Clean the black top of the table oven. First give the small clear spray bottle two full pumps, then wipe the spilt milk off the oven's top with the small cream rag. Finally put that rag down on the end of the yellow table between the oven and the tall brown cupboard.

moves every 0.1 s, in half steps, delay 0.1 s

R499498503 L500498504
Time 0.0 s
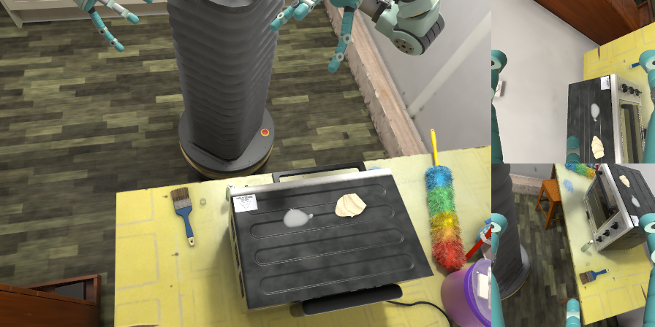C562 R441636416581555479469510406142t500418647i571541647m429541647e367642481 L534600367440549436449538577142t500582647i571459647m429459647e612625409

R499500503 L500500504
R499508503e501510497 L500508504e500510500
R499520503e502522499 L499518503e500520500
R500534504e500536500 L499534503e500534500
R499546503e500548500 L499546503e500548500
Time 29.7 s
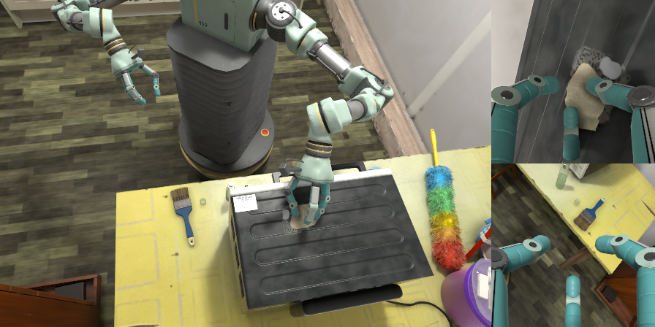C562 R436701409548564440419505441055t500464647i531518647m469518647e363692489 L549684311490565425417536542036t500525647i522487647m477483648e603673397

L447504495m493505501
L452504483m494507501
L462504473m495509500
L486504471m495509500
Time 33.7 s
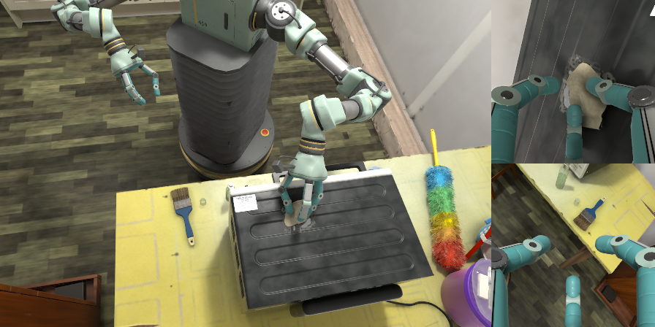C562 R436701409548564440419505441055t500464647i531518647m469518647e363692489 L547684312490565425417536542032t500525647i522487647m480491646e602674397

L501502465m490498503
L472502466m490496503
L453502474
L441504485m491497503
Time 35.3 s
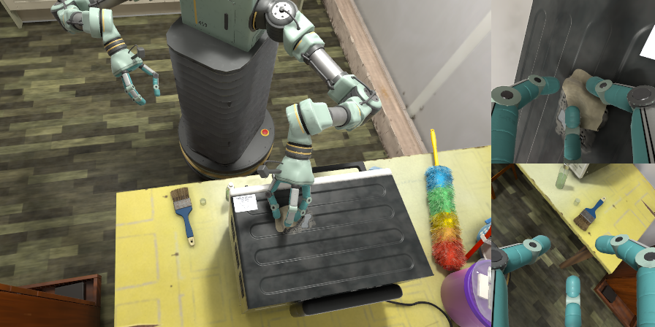C562 R436701409548564440419505441055t500464647i531518647m469518647e363692489 L538684309491566425417537542033t500525647i521487646m479487646e594676390

L553500525501502497500t500494498i492505497m507505498
L559498515499502498500t500494498i493504497m506504498
L561496503498504497500t500498500i498501500m501501500
L548496487t500501501m498499501
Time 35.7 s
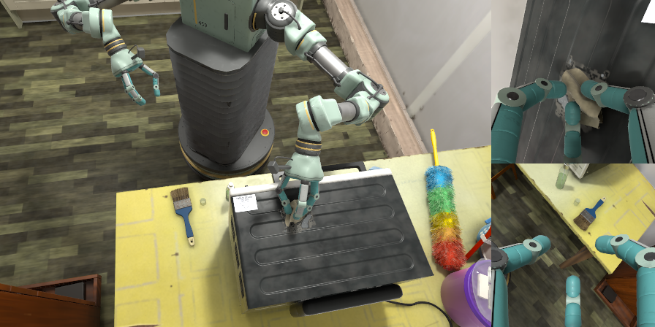C562 R436701409548564440419505441055t500464647i531518647m469518647e363692489 L545685312491566426418537543015t500517644i513492643m487492643e601675396

L526496472
L497496465t500500501m499500501
L470496466
L450496475t500500501i501499501m499500501
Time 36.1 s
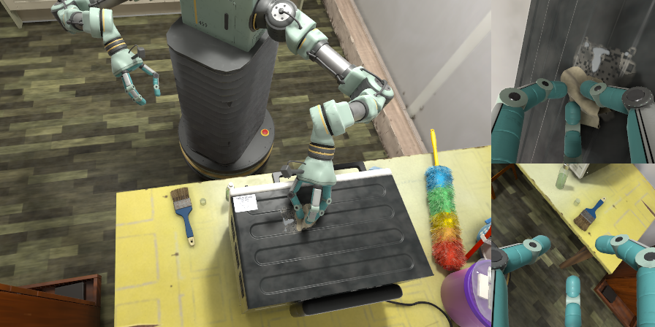C562 R436701409548564440419505441055t500464647i531518647m469518647e363692489 L551685309490566425419538544018t500518645i514492644m486492644e603674397

L440496488
L439496502
L444496518i501500501
L462496530m499500501
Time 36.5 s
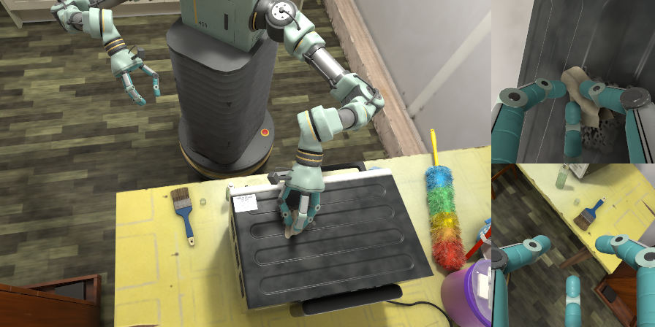C562 R436701409548564440419505441055t500464647i531518647m469518647e363692489 L542685305490566425419538544018t500517646i515491645m485491645e596676392

L493496541e515488510
L524496539
L549498534
L560498521
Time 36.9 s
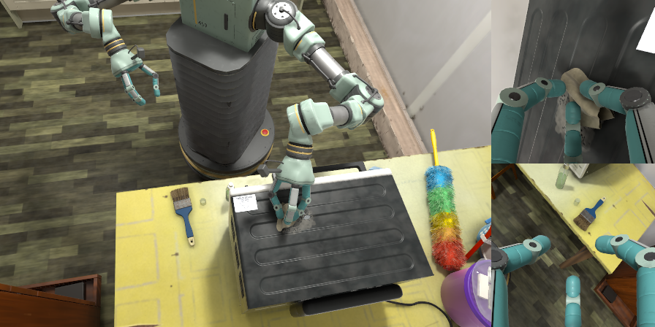C562 R436701409548564440419505441055t500464647i531518647m469518647e363692489 L539684310490566425419539544019t500517646i516491646m485491646e597675392

L563498510
L556498494
L541498475
L514498464
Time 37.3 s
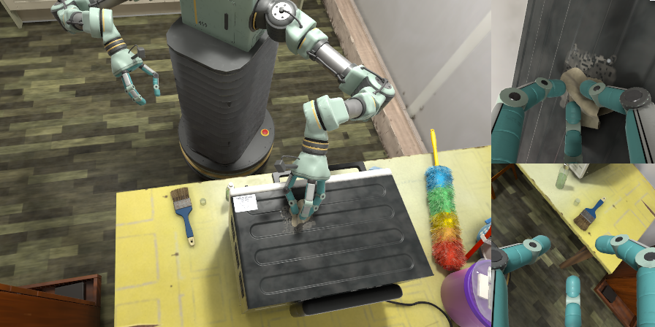C562 R436701409548564440419505441055t500464647i531518647m469518647e363692489 L549684312490566425419538544019t500517646i516491646m485491646e604673399

L481498462
L456496470
L438496480
L434496493
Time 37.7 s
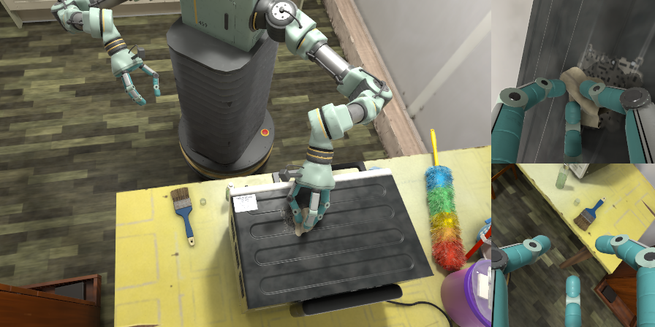C562 R436701409548564440419505441055t500464647i531518647m469518647e363692489 L549685306490566425419538545019t500517646i516491646m485491646e601674395

L434496509500500500500
L452496525
L479496539
L513496543
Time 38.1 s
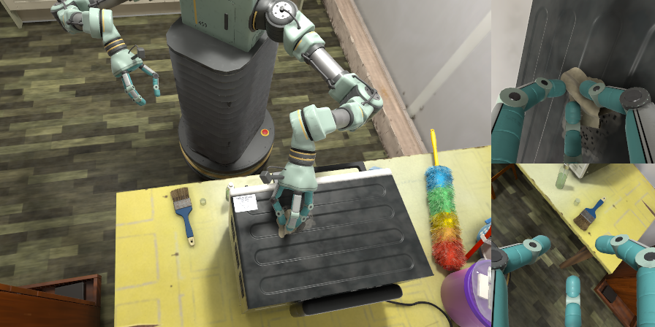C562 R436701409548564440419505441055t500464647i531518647m469518647e363692489 L538685306490566426419538545019t500517646i516491646m485491646e594675390

L540498539
L557498528
L564498517
L560498501
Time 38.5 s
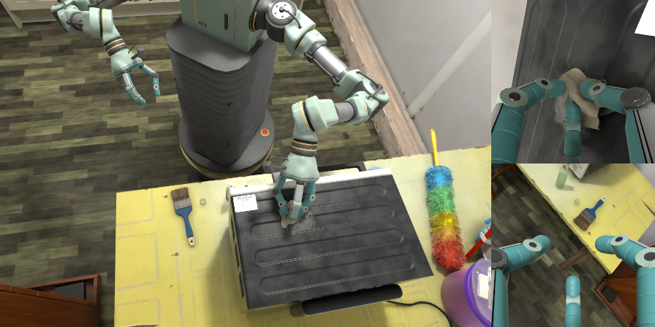C562 R436701409548564440419505441055t500464647i531518647m469518647e363692489 L542684312490566425419538544019t500517646i516491646m485491646e600674395

L552498482
L528496468
L497496463
L465496467
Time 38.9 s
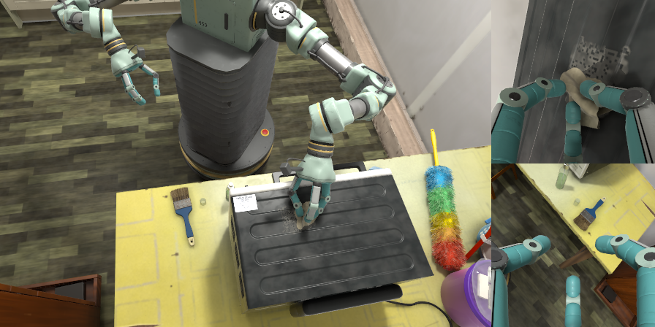C562 R436701409548564440419505441055t500464647i531518647m469518647e363692489 L551685310490566426419538545019t500517646i516491646m485491646e604672399

L445498476
L439496489
L434496500
L447496516
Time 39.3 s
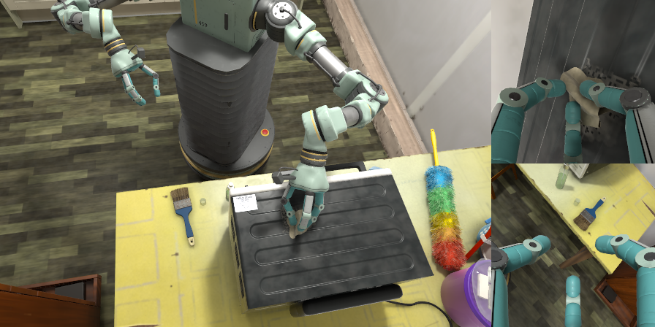C562 R436701409548564440419505441055t500464647i531518647m469518647e363692489 L545685305490566426419538545019t500517646i516491646m485491646e598674393

L466496533
L498498542
L525498541
L547498531
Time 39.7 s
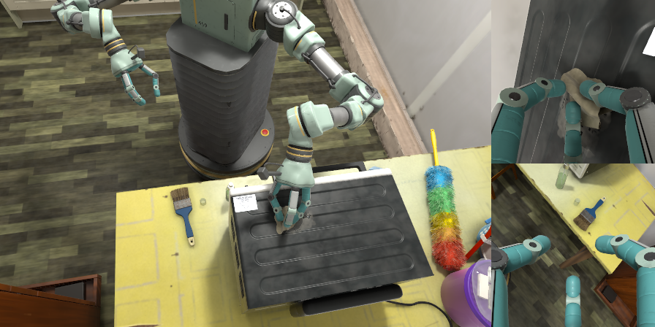C562 R436701409548564440419505441055t500464647i531518647m469518647e363692489 L538684309490566425419538545019t500517646i516491646m485491646e596674391

L557496521
L560496505
L558496493
L541498479
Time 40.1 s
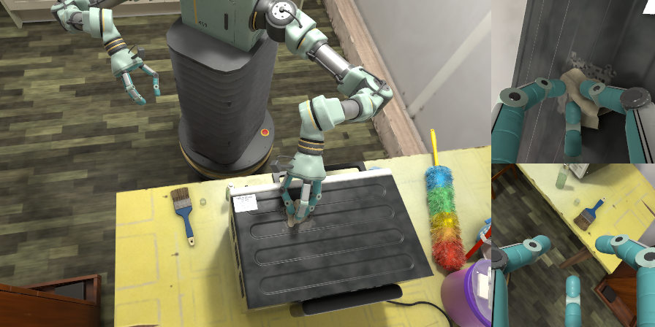C562 R436701409548564440419505441055t500464647i531518647m469518647e363692489 L546684313490566425419538545019t500517646i516491646m485491646e603673397

L510498469
L477498467
L453496474
L443496484
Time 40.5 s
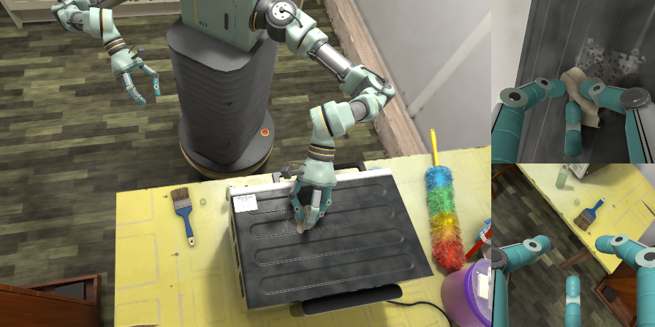C562 R436701409548564440419505441055t500464647i531518647m469518647e363692489 L550685308490566426419538545019t500517646i516491646m485491646e603673397

L440496495
L451496502
L468496504
hold
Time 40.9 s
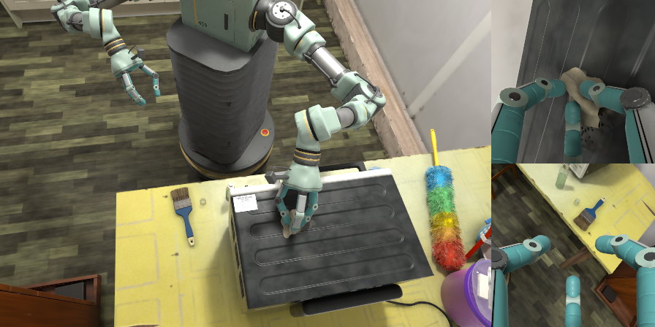C562 R436701409548564440419505441055t500464647i531518647m469518647e363692489 L541684306490566426419538545019t500517646i516491646m485491646e596674392

hold
hold
L484498509t500499500i498501500m501501500
L471500514t500496499i494503498m506503498
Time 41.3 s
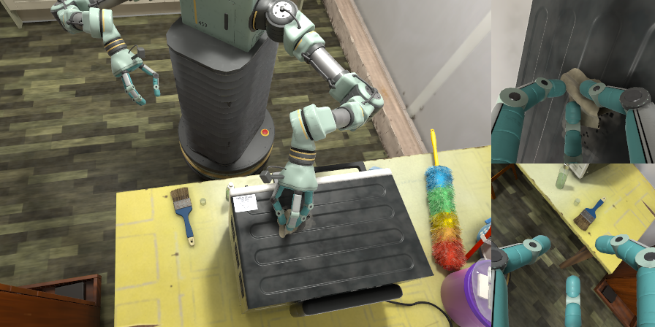C562 R436701409548564440419505441055t500464647i531518647m469518647e363692489 L539684306490566426419538545019t500517646i516491646m485491646e595674391

L461500529t500494497i492504496m508505496
L465498540t500496498i494503497m506504497
L488496548t500499500i499501500m501501500
L516496549t500502502i502499502m498499502
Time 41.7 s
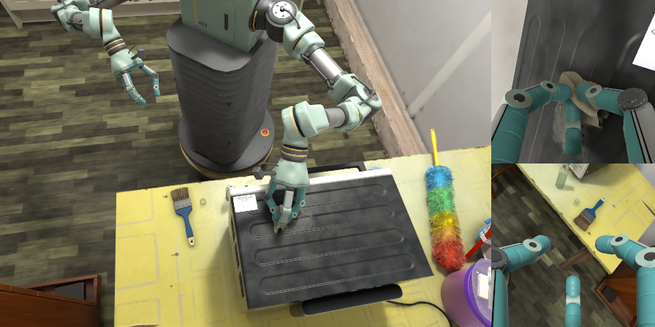C562 R436701409548564440419505441055t500464647i531518647m469518647e363692489 L534685309490566426419538545006t500512644i509495643m491495643e593674390

L543496536i503498502m497498502
L557496521m498499501
L557498496
L546498476
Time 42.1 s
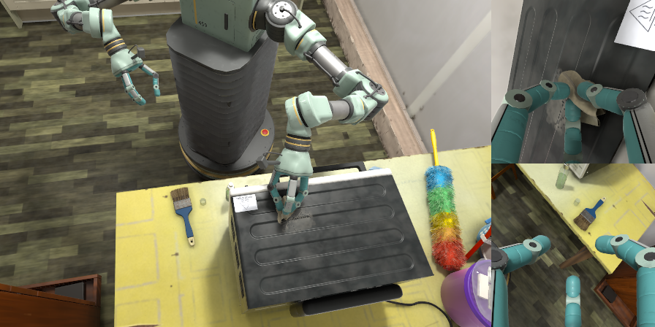C562 R436701409548564440419505441055t500464647i531518647m469518647e363692489 L539685315490566425419538544010t500514646i511493645m489494645e599673394

L520498461i501500501m499499501
L490498457m498499501
L463496466t500501501i501500501
L445498480
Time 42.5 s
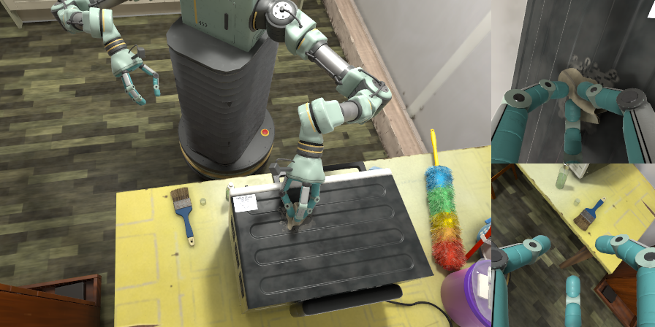C562 R436701409548564440419505441055t500464647i531518647m469518647e363692489 L544685310490566426419538545012t500514646i512493646m489493646e600673395

L442496503
L447498525
L473498542
L502498549
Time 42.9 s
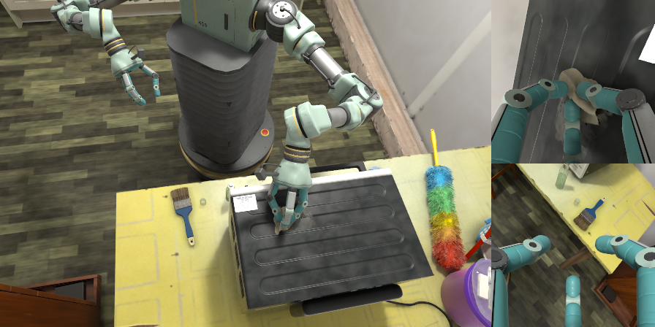C562 R436701409548564440419505441055t500464647i531518647m469518647e363692489 L535685308490566426419538545012t500514646i513493646m488492646e594674390

L533498543
L552498531
L559498511
L558498493
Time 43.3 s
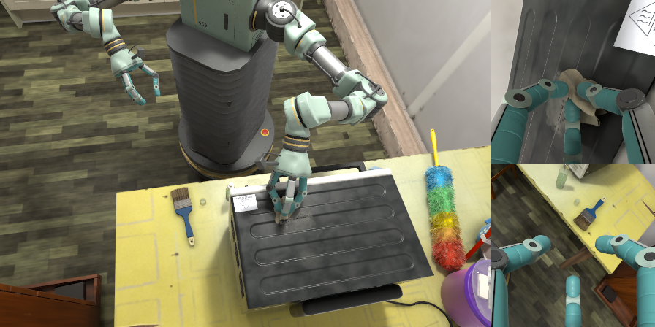C562 R436701409548564440419505441055t500464647i531518647m469518647e363692489 L538685315490566425419538544013t500514646i513493646m488492646e599673394

L539498471
L517498456
L483498457
L458498466e450518459
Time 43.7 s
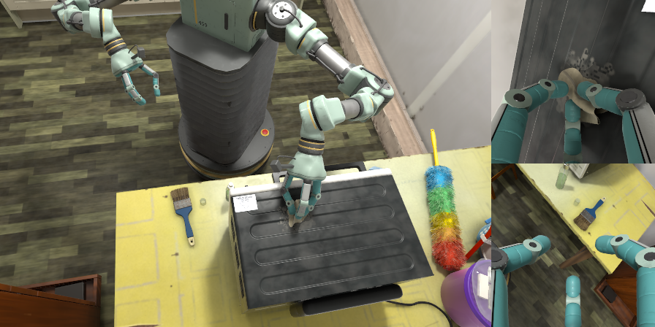C562 R436701409548564440419505441055t500464647i531518647m469518647e363692489 L545685312490566426419538545013t500514646i513493646m488493646e602673396

L443498484
L438498500
L451496523
L471498539
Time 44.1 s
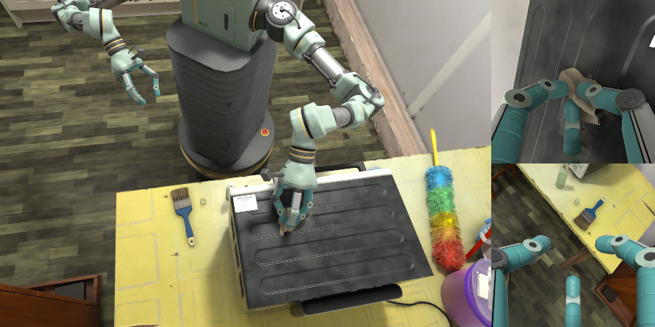C562 R436701409548564440419505441055t500464647i531518647m469518647e363692489 L538685307490566426419538545012t500513646i513493646m488492646e595675391

L506496543
L535498538
L557496523
L562498509
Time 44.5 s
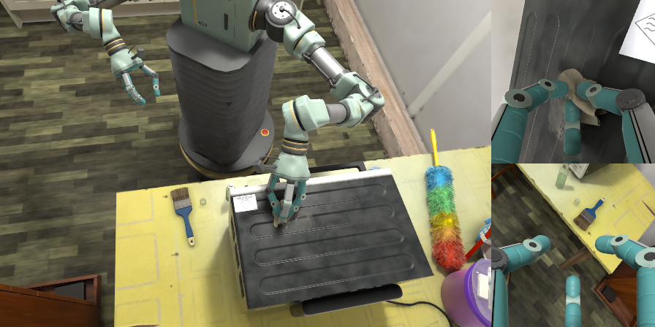C562 R436701409548564440419505441055t500464647i531518647m469518647e363692489 L537685313490566425419538544013t500514646i513493646m488492646e597674392

L553498489
L536498475
L503498469
L471498473t500498499i497501498m502502499
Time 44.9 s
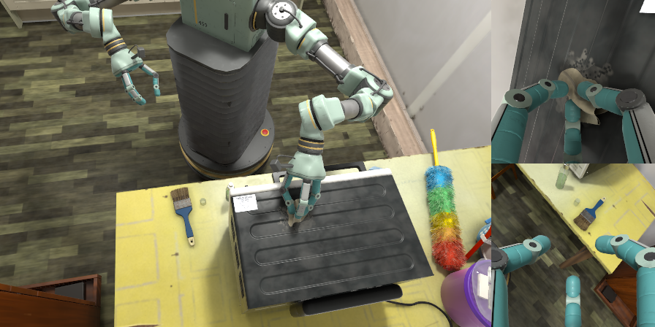C562 R436701409548564440419505441055t500464647i531518647m469518647e363692489 L546685312490566425419538545013t500514646i513493646m488493646e602673397

L443498479t500492496i490506494m509506495
L429498484t500486492i481511488m518511488
L425498489t500481488i476514482m524514482
L426498491m523514482
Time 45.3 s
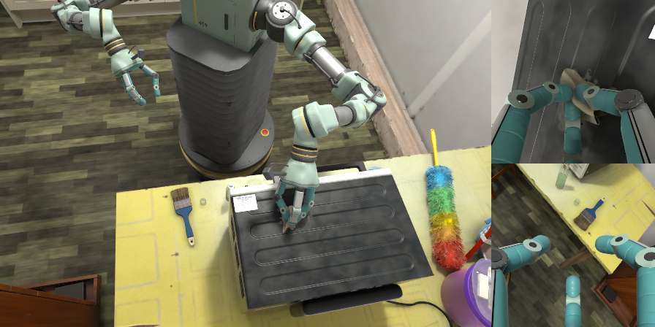C562 R436701408548564440419505441055t500464647i531518647m469518647e363692489 L539685308490566426419538545003t500510644i507496643m492495644e596674392

L425500494t500482489m523514482e442496462
L427498493t500481488i477513482m524514481e446488466
L434498493i477513481e451480470
Re503508498 L446498494e461480476
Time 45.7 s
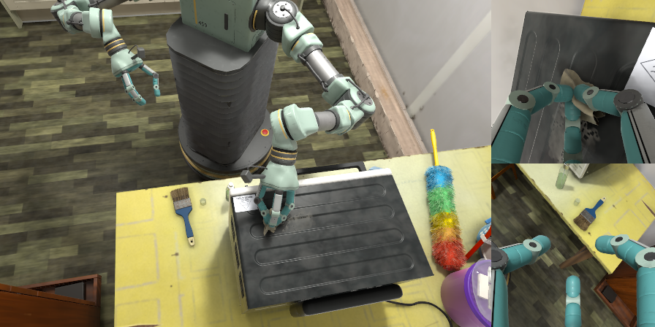C562 R436701409548564440419505441055t500464647i531518647m469518647e363692489 L527686306490566426419538545002t500509644i507496643m492495644e587674386

L466498496e476484486
hold
L494498501
hold
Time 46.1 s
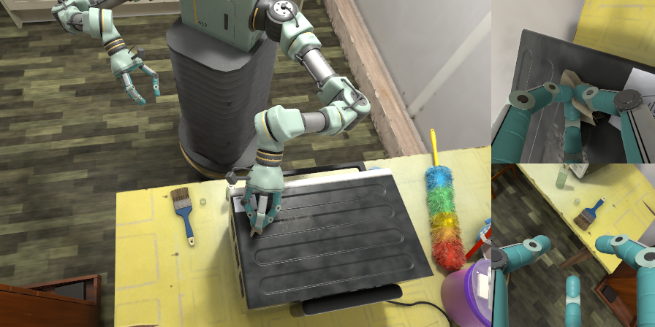C562 R436701409548564440419505441055t500464647i531518647m469518647e363693489 L520686305490566425419538544002t500509644i507496643m492495644e583671383

hold
hold
L497486502
L494472501
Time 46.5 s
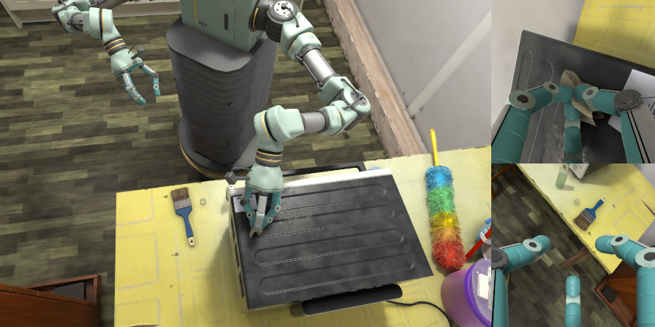C562 R436701409548564440419505441055t500464647i531518647m469518647e363693489 L520686305490566425419538545002t500509644i507496643m492495644e583671383

Re500502500 L484446500e478458489
L471428498e466436485
L454422496e453424481
L442430496e446428482
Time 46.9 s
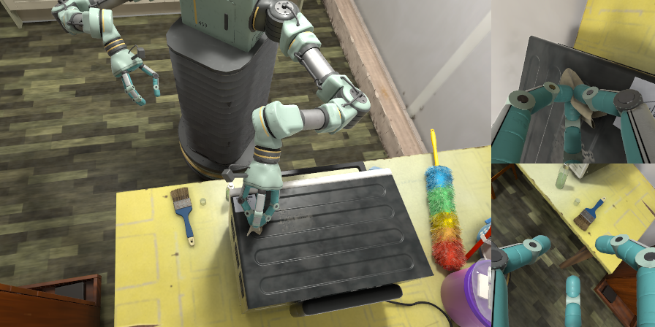C562 R436701409548564440419505441055t500464647i531518647m469518647e363693489 L518680304490566426419538545002t500509644i507496643m492495644e580666382

L454454496e458450487
L474474499
hold
hold
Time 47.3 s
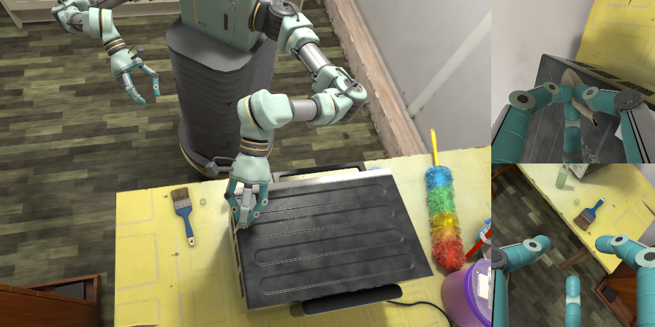C562 R435701409548564440419505441055t500464647i531518647m469518647e363693489 L510671303490566426419538545002t500509644i507496643m492495644e574656380

hold
hold
hold
hold
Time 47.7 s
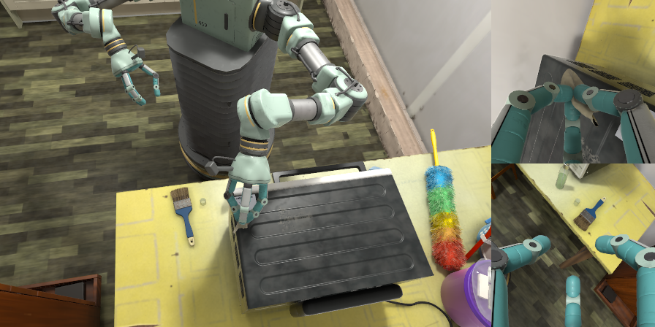C562 R436701409548564440419505441055t500464647i531518647m469518647e363693489 L510671303490566426419538545002t500509644i507496643m492495644e574656380

hold
hold
L484498500
L463498500e470484492
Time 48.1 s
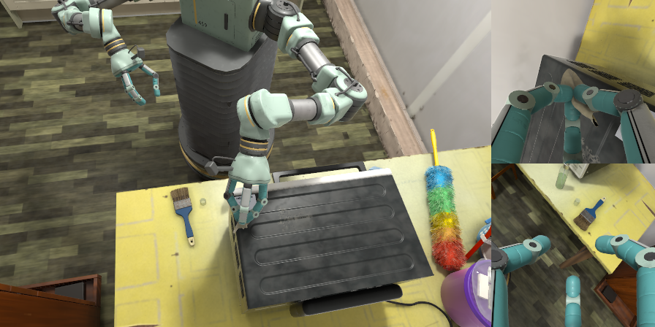C562 R436701409548564440419505441055t500464647i531518647m469518647e363693489 L510671303490566425419538545002t500509644i507496643m492495644e574656380

L431502500e443474484
L408504499500502500500e428468483
L385510500500506500500e410472479
L375516499498508501500e401478480
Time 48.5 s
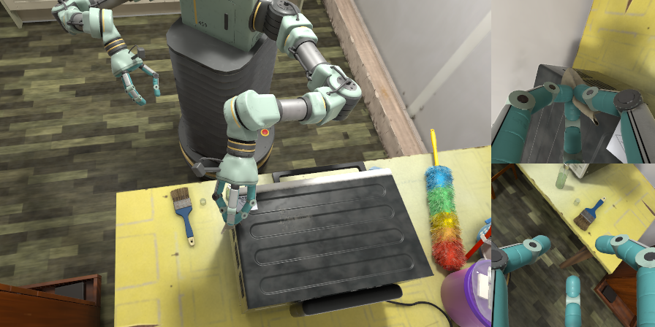C562 R436701409548564440419505441055t500464647i531518647m469518647e363693489 L502672303490566426419538545002t500509644i507496643m492495644e567653378

L369528500498510501500
L371540499498512501500e399506483
L378556499499514503500e404518485
L384566498499514503500
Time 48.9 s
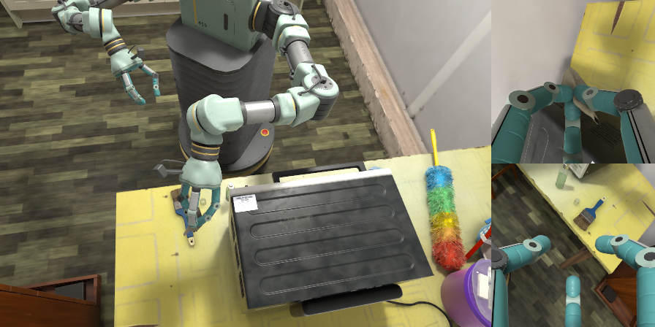C562 R436701409548564440419505441055t500464647i531518647m469518647e363693489 L481676302486566426421538549002t500509644i507496643m492495644e552650375

L394582500499514503500
L403592499497516504500
L418604500497516504500
L431612500499516503500
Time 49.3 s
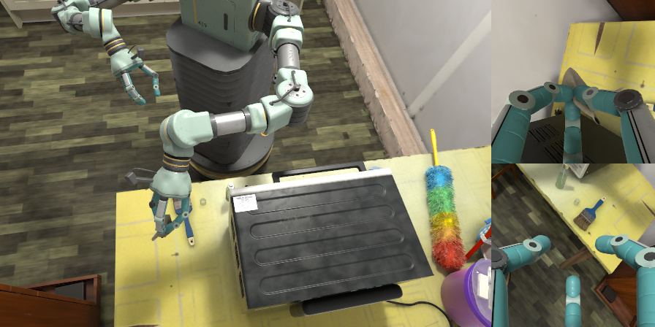C562 R435701409548564440419505441055t500464647i531518647m469518647e363693489 L462689302480565427425537555002t500509644i507496643m492495644e539656373

L445620501498516501500
L457626501498514501500
L470632500498512501500
L480634502499512503500
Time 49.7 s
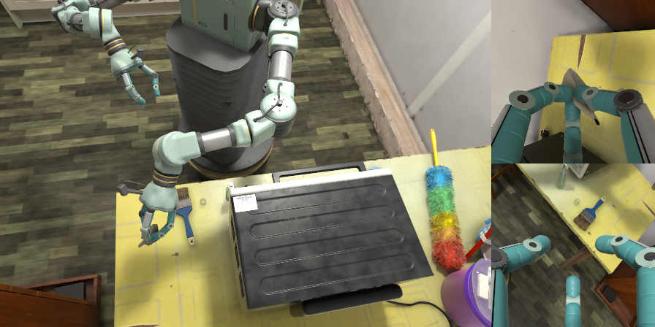C562 R435701409548564440419505441055t500464647i531518647m469518647e363693489 L451708301473565429430537561002t500509644i507496643m492495644e532668373

L489634501499510503500
L495634503499508503500
L497634504
L499632503
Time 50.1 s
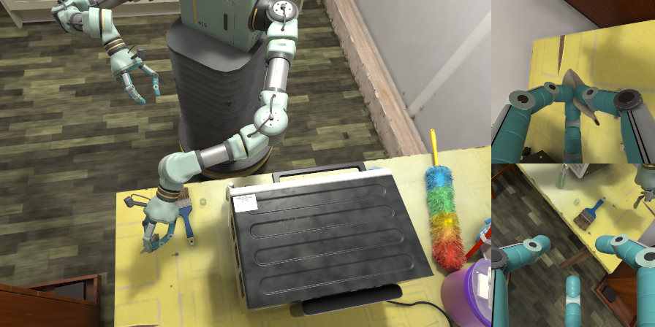C562 R435701409548564440419505441055t500464647i531518647m469518647e363693489 L448731301468564430433537565002t500509644i507496643m492495644e530682375

L502618503
L502602503
L502578503
L502558503
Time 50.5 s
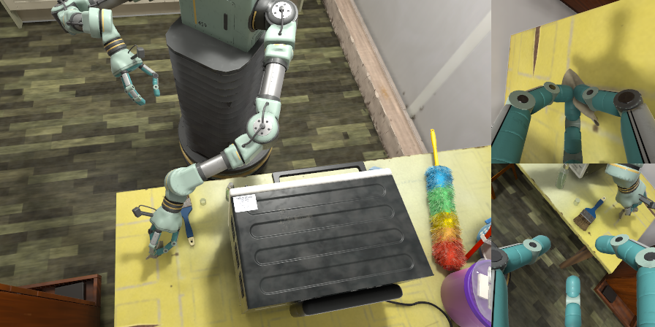C562 R435701409548564440419505441055t500464647i531518647m469518647e363693489 L448751301467564431434536565002t500509644i507496643m492495644e526695378

L502542503
L504530503
L502520503
hold
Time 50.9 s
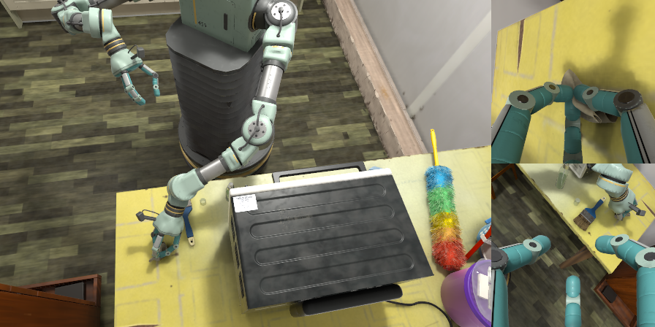C562 R435701409548564440419505441055t500464647i531518647m469518647e363693489 L448760302467564431434537565002t500509644i507496643m492495644e523700380

hold
hold
hold
hold
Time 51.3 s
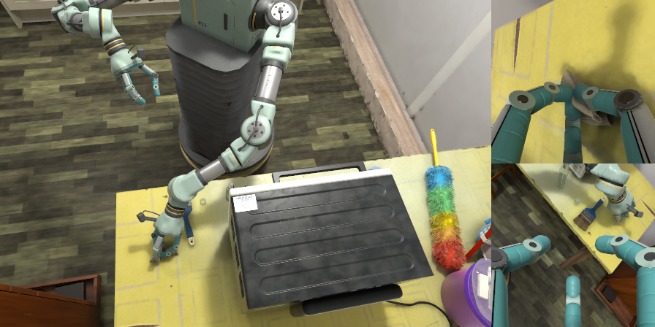C562 R435701409548564440419505441055t500464647i531518647m469518647e363693489 L448762302467564431434537565002t500509644i507496643m492495644e523701381

L504496503
L505494502
hold
hold
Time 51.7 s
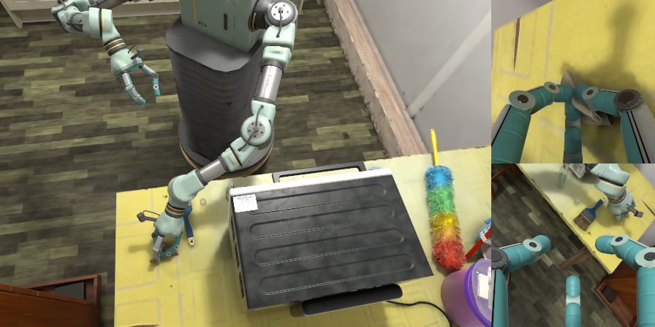C562 R435701409548564440419505441055t500464647i531518647m469518647e363693489 L448762302467564431434537565002t500509644i507496643m492495644e523701381

hold
hold
L501494502t500485490i480512485m521512484
L500492500t500500497i496503495m505504495
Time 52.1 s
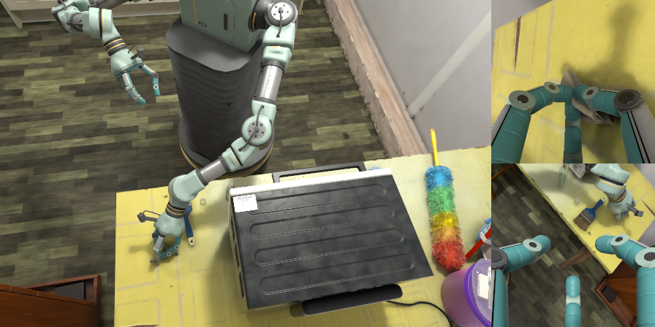C562 R435701409548564440419505441055t500464647i531518647m469518647e363693489 L449762301467564431434537565002t500509644i507496643m492495644e523701381

L500490500t500517502i514492502m486493502
L500490500t500523503i521487504m479488503
L500488500t500522503i522487505m478487504
L500488500t500510501i512493502m488493502
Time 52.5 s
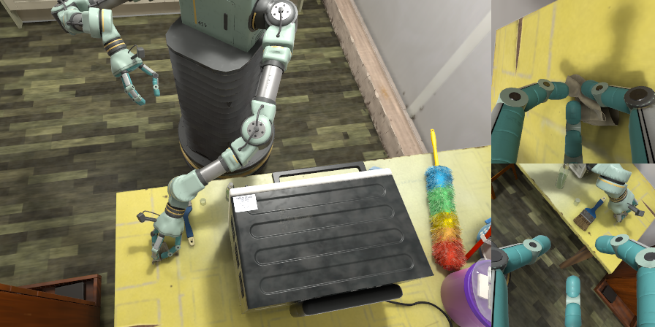C562 R435701409548564440419505441055t500464647i531518647m469518647e363693489 L448761301467564431434537565026t500524645i517490644m482490645e523700381

L501488502m496497500
L501488502t500499500
L500480504
L498468508
